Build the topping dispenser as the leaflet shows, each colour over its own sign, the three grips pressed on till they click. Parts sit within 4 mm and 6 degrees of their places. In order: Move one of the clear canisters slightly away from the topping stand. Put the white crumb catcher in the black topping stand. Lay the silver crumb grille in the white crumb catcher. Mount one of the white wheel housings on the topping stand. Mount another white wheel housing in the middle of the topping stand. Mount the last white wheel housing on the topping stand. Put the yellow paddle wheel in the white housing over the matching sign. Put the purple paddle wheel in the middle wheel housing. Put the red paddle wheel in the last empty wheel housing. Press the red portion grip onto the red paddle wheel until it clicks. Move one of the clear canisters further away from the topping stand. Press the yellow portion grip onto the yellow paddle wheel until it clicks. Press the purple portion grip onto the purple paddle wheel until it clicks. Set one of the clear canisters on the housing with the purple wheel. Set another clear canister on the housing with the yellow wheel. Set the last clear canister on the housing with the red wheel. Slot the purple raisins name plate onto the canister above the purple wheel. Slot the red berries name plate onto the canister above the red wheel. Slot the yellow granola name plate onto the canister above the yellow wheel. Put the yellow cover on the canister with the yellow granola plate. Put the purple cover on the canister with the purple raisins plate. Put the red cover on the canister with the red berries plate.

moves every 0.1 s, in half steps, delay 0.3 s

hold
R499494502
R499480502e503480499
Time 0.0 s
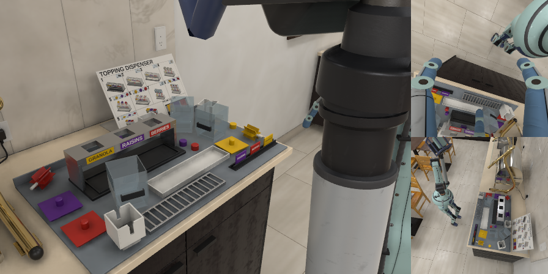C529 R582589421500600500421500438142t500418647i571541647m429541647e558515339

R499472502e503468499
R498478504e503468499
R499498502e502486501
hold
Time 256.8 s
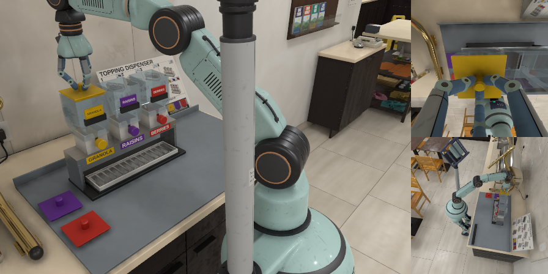C529 R410587486500600500596500527015t500484646i514508646m487508646e486540446

hold
R500500500t500513494i483491491m516490490
R500498500t500502499i497498499m503498499
Rt500498500i501501500m499501500
R500496500t500496500i503502500m497502500
R500494500t500493499i507504499m493504499
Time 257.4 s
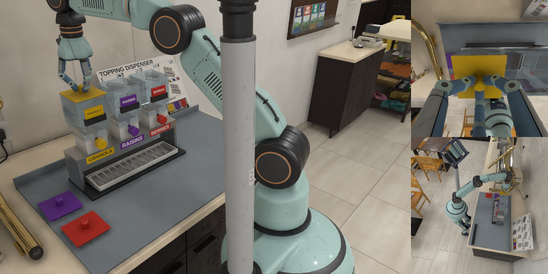C529 R410588486500600501596500527015t500484646i514508646m487508646e486539446

R500488500t500487499i512507499m488507499
R501466498t500491500i509505500m491505500
R500446491t500495501
R497448467
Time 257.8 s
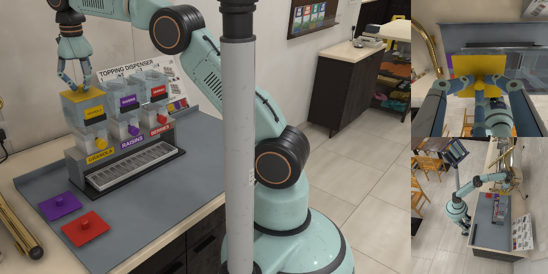C529 R410587486500600501596500527024t500479646i517510647m483510646e486539446

R492466440
R485496414
R479524395500496500500
R476550393500488500500
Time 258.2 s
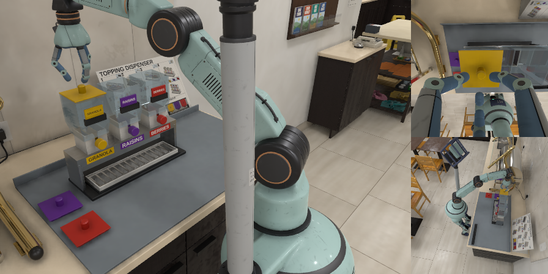C529 R409578481500600501596500527043t500470647i525515646m475515646e485539443

R476570402500480500500
R474588415498474499500
R474596428497470501500
R474606444497468501500
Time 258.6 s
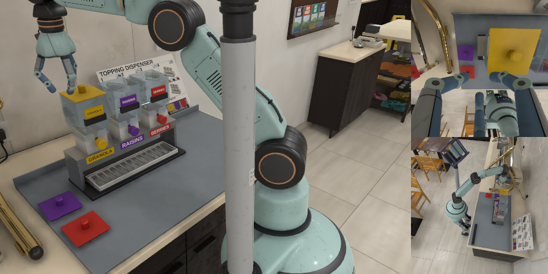C529 R405582462500600501595500531043t500470647i525515646m475515646e487534435

R477614457499468502500
R479620471499470502500
R480622483500474500500
R480622499500482500500
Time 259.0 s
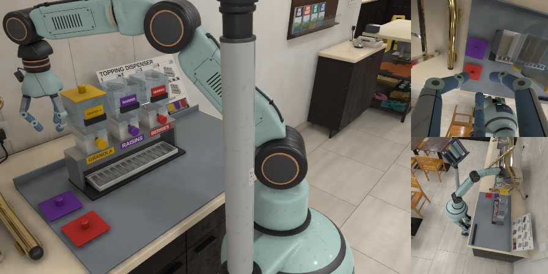C529 R400603446500600500586500551043t500470647i525515646m475515646e484535429

R482620509499490502500
R486616518
R488608523
R490588524
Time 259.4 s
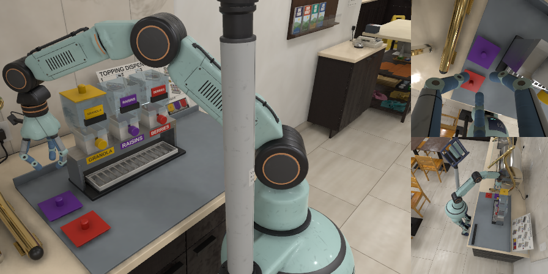C529 R395630442501600500575499567043t500470647i526515646m475515646e476542429

R493562519
R497532510
hold
hold
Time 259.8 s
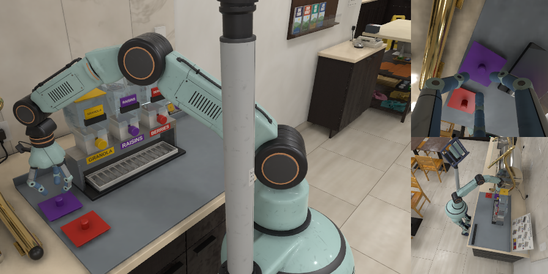C529 R392653446500600500574500568043t500470647i526515646m475515646e469553432

hold
hold
R497516501t500505500i496498500m504498500
R497530501
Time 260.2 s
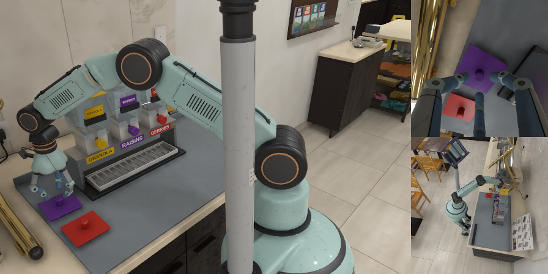C529 R392657448500600500574500568043t500470647i525515646m475515646e468556433

R500536500t500505500i496498500
R500532500t500505500i496498500m504498500
R500520500t500505500i496498500m503498500
Rt500505500i496498500m503498500
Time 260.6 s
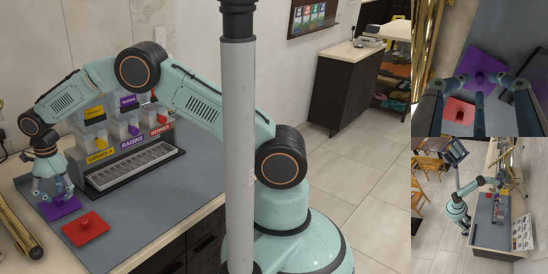C529 R391662448500600500574500568036t500475647i523513646m478513646e467557433

Rt500505500i496498500m504498500
Rt500505500i496497500m503498500
Rt500505500i496497500m504498500
Rt500505500i496497500m504498500
